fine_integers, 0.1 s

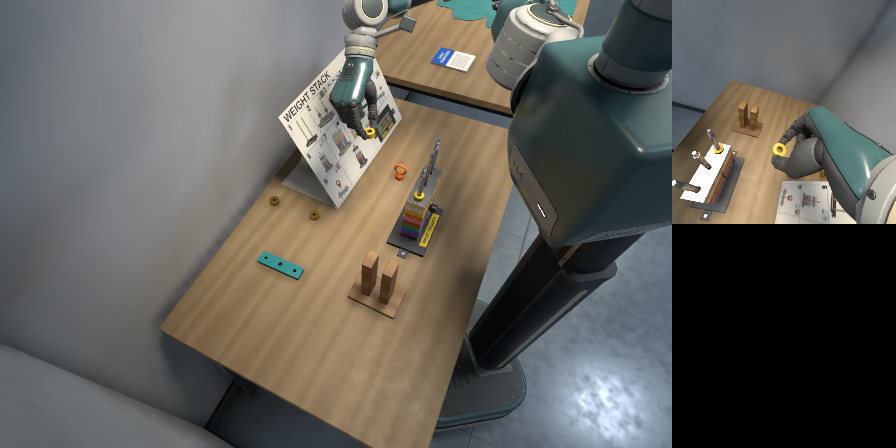R 279 -279 312, -25 25 -94, 71 71 0, 8, tips 16 30 125, 16 61 126, 7 44 66, -10 42 59, -22 41 53. Base. Camera 419 324 868, -6 -56 -82, -99 16 -4
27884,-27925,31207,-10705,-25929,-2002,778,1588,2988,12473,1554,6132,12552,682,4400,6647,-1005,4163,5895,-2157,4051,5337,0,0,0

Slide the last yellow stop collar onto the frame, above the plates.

27981,-27967,31171,-10701,-25922,-2002,0,1657,3548,12354,1641,5502,12439,678,4406,6668,-1023,4243,5831,-2120,4103,5305,-542,1083,-439
